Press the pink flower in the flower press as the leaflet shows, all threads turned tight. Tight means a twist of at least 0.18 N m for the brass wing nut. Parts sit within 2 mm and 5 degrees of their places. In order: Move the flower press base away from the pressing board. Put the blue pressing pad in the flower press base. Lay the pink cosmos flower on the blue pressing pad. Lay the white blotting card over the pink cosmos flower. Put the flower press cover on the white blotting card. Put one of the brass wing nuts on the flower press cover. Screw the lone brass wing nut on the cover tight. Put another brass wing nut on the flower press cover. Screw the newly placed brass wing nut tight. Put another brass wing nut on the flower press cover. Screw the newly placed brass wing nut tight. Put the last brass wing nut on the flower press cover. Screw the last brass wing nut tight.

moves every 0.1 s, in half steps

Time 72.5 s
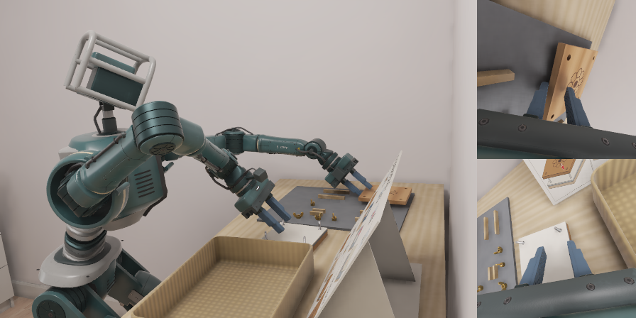C513 R520603517565575491451532419036e459528461 L596613601569563464555422469024e489574651

hold
hold
hold
hold
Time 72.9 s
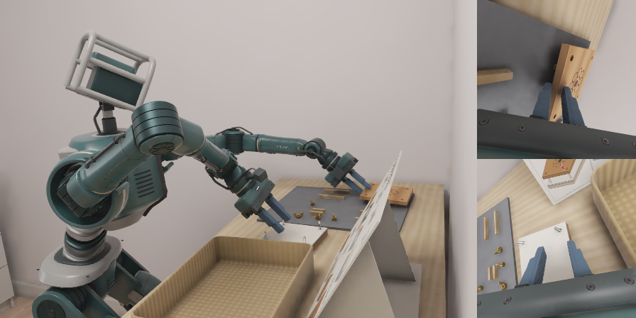C513 R520603517565575491452532419036e459528461 L596612601569562464554422470018e489574651

hold
hold
L494504503502500501500
L488504505500500500500
L481506510501500498500
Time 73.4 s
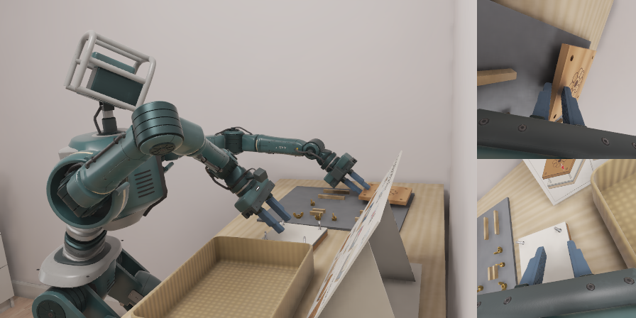C513 R520603517565575491452532419036e459528461 L594613601570561464554421470018e487574654

L472506514499500497500
L463508518
L457506520500500500500
L454504523
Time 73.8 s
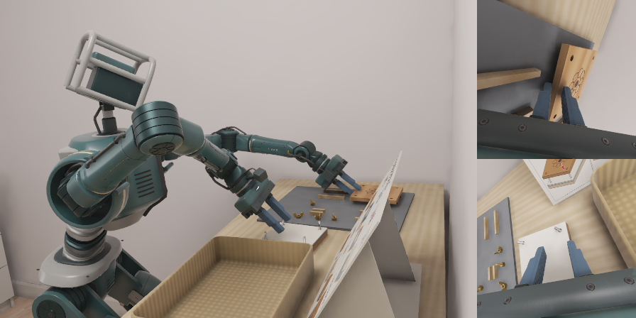C513 R520603517565575491452532419036e459528461 L588614605572560463552420471018e483574661

L447502526
L446502528502500501500e460488544
L444502527
L445500525
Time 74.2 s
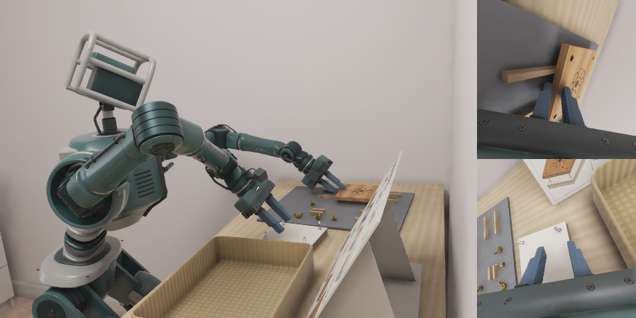C513 R520603517565575491452532419036e459528461 L577614610572559464551419471018e474572671

L444502527
L444504527
L445504525
L445502525
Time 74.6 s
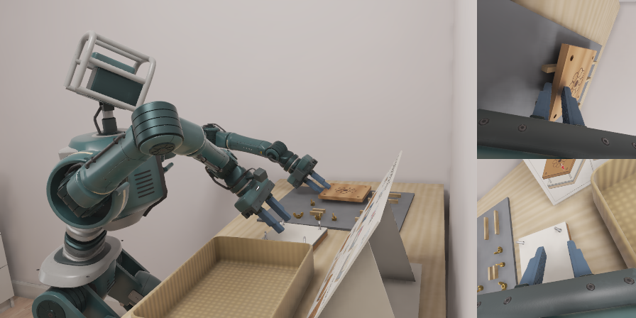C513 R520603517565575491452532419036e459528461 L565614616572559463551419471018e464572679

L450504525501500503500
L456504522
L468504517502500501500
L478504511
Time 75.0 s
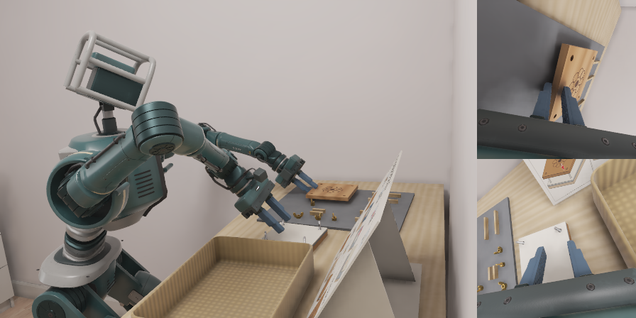C513 R520603517565575491452532419036e459528461 L556614620572559463551419471018e455571684

L487504507
hold
hold
hold
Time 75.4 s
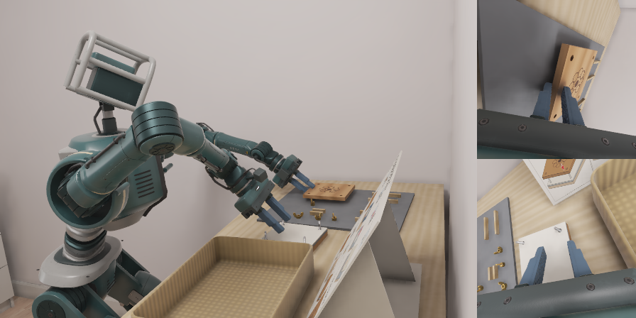C513 R520603517565575491451532419036e459528461 L554614621572558463551419471018e454571684

L500502500501500503511
hold
L500500500502500501500
L496502503
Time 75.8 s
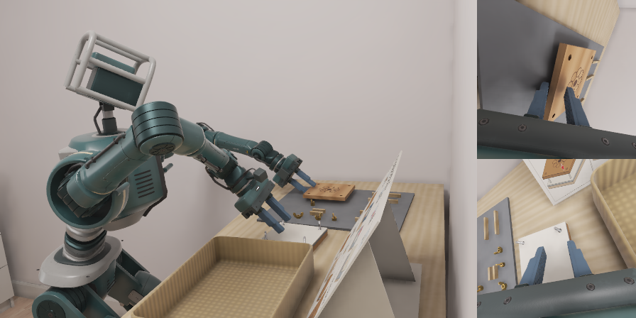C513 R520603517565575491451532419036e459528461 L554614621573558463551419471027e454571684

L495500504
L493498505500500500500
L485494508
L478486511
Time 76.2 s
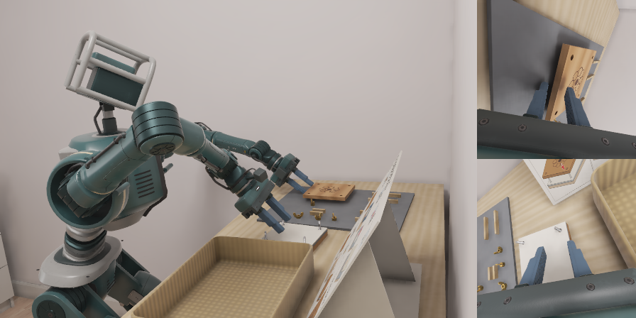C513 R520603517565575491452532419036e459528461 L552613623573558464551419471029e452570685

L475472512
R502500501 L477458508503502499540
R513494509500502500500 L492450493510510499540
R528490520501504498500 L512452474521522495538
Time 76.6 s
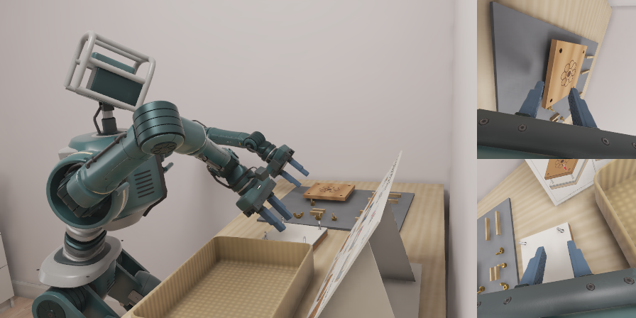C513 R522602519565575490451532419036e459528462 L549604623571560463549420465046e447569687

R549488536501508498500 L535466444535538494500e566490475
R565486547501510498500 L554482422548552492500e596488457
R579490556499512497500e525502538 L567492407552564488500e612486436
R584496559499512497500e544522583 L570496401554570484500
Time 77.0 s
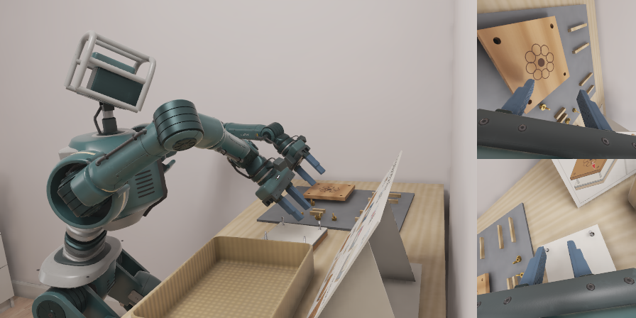C513 R536600528565574486446534423036e467530473 L560601606561568459521436426070e465566678

R588498564499514497500e543526592 L571494395552576480500
R589498567502512496500e541532595 L573496394549580481500
R586502560502512496500 L572500398543578480500
R584500559502512496500 L569498399537578477500
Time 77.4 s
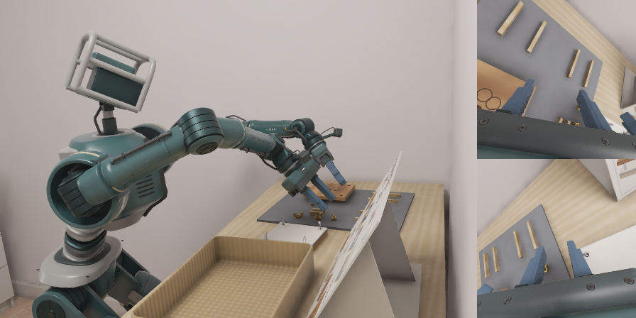C513 R555600542565574480439535429036e475536493 L575600584546576454466467412070e487564656

R573502554501510498500 L559502412530570478500
R560502544501508498500 L551500427522558480500
R541500529501506498500 L536500451514540487500
R523500517 L522500473507524492500
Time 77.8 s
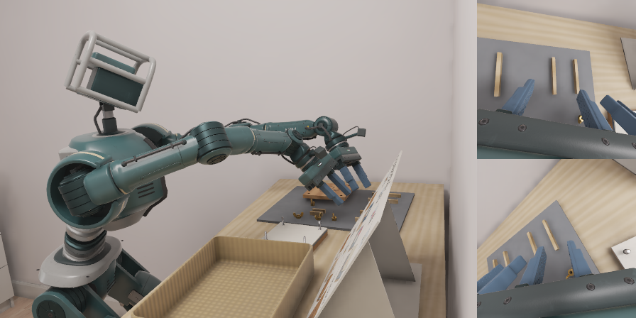C513 R566600550563574477435535433036e479546509 L584600570537578450433485427070e497565633

R511500506 L509500491503510495500
R504500502
hold
hold
hold
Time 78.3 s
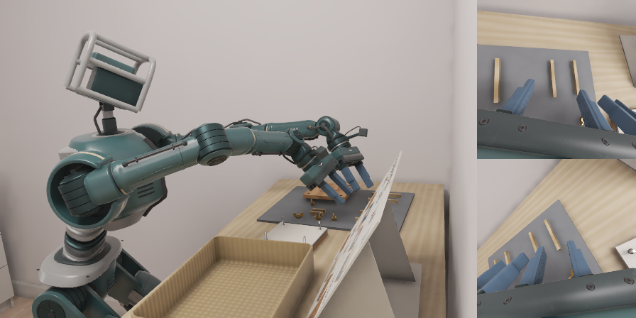C513 R567600550564574477435536433036e479548511 L585600569537578449431487429070e497565630

hold
B500500505
B500501518
B499503536
B499505551
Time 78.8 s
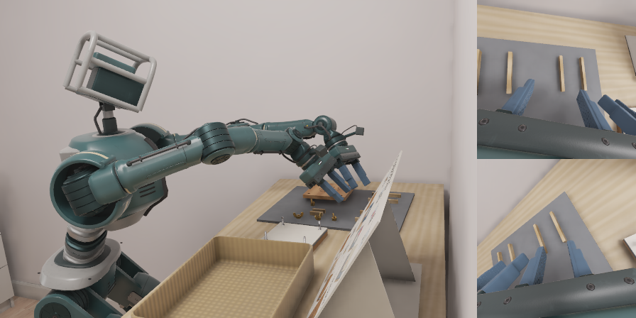C513 R567600559565574481438536430036e481547515 L584600579539578452435487425070e494565635

B498505561
L500500500 B498505563
B499504558
B499503546
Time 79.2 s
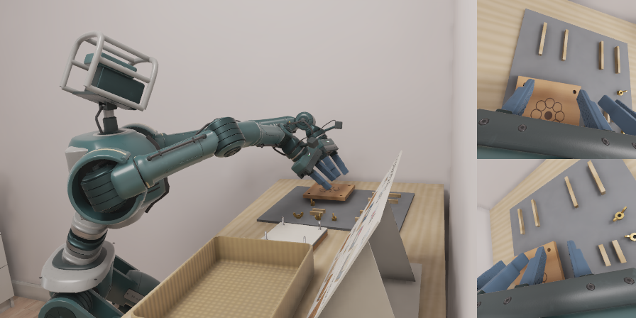C513 R564600591567574492452535420036e487547532 L577600614548578459449487415070e478565653

B500502530
hold
hold
hold
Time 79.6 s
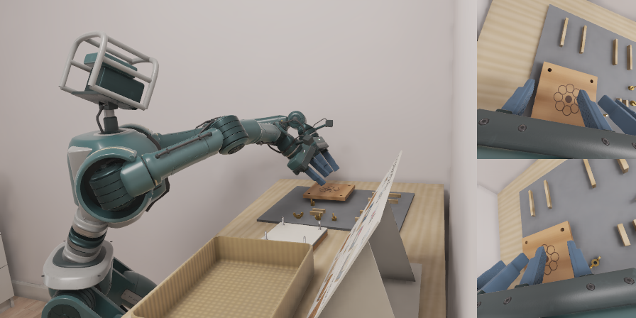C513 R562600600568574496456535417036e489548538 L574600623550578462453486413070e473565657

hold
hold
hold
R500510500 L500510500
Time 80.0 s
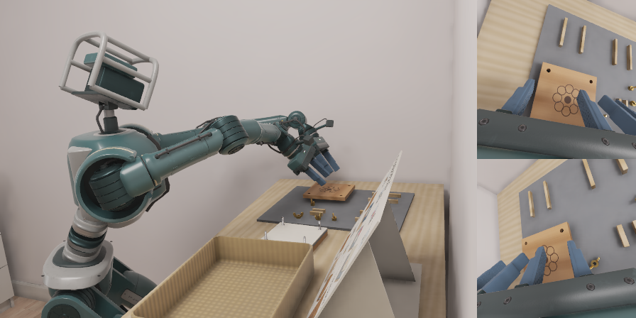C513 R562600600568574496456536418036e489547537 L574600623550578462453487413070e473565657

R500520500 L500520500
R499536502503500499500 L500536500
R499544502 L499544497501498498500
R502544501 L499544497
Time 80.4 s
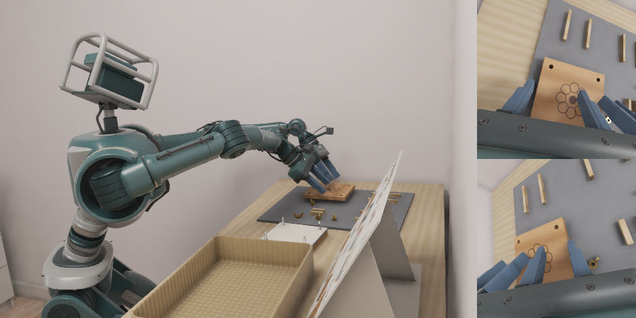C513 R562608600568573496456537418036e489550537 L574607623550578462454487412070e473568658

R501536503 L499536497
R503522506 L497524496
R504510509 L496512491
R506504510 L494504490
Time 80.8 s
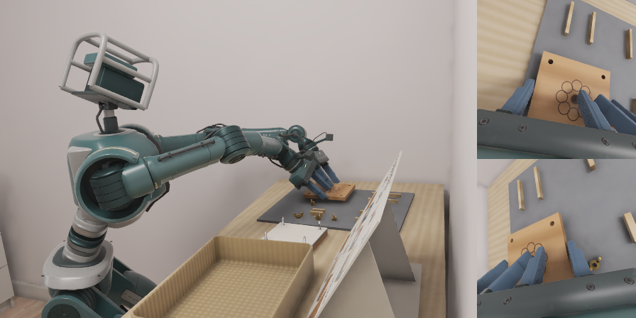C513 R563612601568573496456537418037e489554539 L574612622551578463454488412071e473571659

R505502512 L493502487
R505498512 L494498485
R503492511 L495492484497502501500
R501480510 L495480484
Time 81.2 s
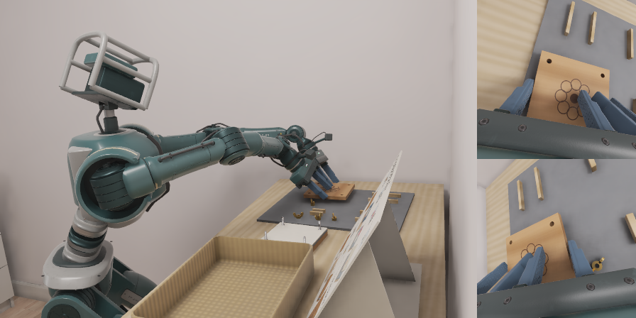C513 R563612601567574495455535418039e489555541 L573611622551578464455489411074e472570660

R501468510 L495470484497502501507
R501470510 L495470484
R501476510 L495478484
R501486510 L495488484
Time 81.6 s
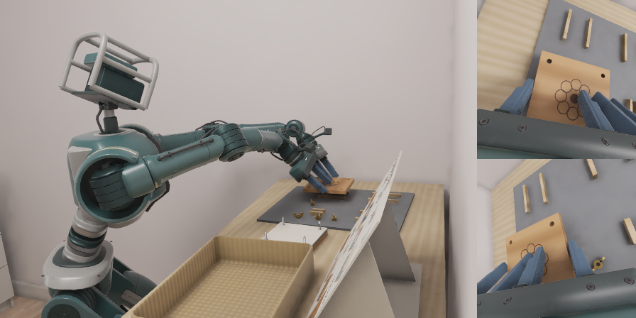C513 R563607601567574495455535418039e488553541 L573606622552578465455490411073e472568660

hold
hold
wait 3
R488492505505494498500 L483494482495500502500
R474488502505488498500 L463488480495494502500
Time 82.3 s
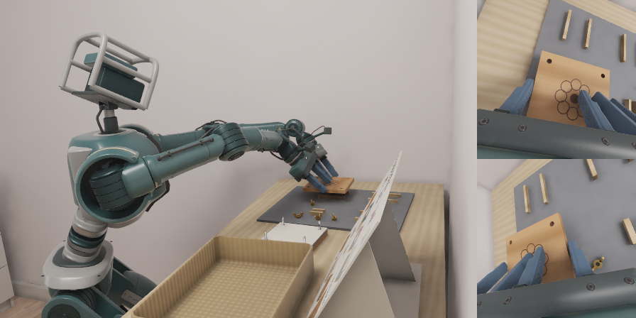C513 R562607601567574495456535418039e489552540 L572606622552578465456489411073e471567661

R454482497505482498500 L437484477496488503500
R435482494504478500500 L419484474496484503500
R421484491503476499500 L402488472496480503500
R414490490503474499500 L393492471496478503500
